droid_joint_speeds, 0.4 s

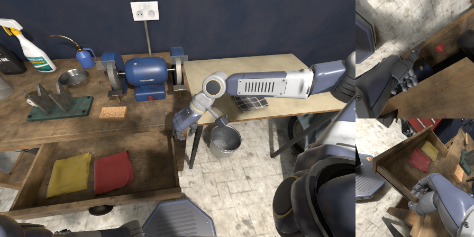R joints 42 100 -106 105 119 -51 -49, 381 -84 912, 2 -14 -99, -15 98 -14, 16, tips 15 31 124, 21 63 125, 4 62 125, -13 63 122, -28 65 110. L joints 79 -12 35 86 56 -98 67, 157 434 714, 100 9 1, -1 0 100, 0, tips 64 -96 80, 20 -33 103, 5 -36 101, -8 -31 95, -22 -29 72. Torso joints 547. Base. Head -8 53. Camera 105 -11 1400, 59 -8 -80, -14 -99 0

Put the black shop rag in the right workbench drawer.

[0.06, -0.07, 0.10, -0.37, 0.02, -0.51, -0.78, 0.83, 0.000, 0.000, 0.000, 0.000, 0.000, 0.000, 0.000, 0.000, 0.000, 0.000, 0.000, 0.000, 0.000, 0.000, 0.000, 0.00, 0.00, 0.00, 0.00, 0.00, 0.00, 0.00, 1.00, 0.000, 0.000, 0.000, 0.000, 0.000, 0.000, 0.000, 0.000, 0.000, 0.000, 0.000, 0.000, 0.000, 0.000, 0.000, -0.001, 0.000, 0.000, 0.000, 0.00, 0.00]
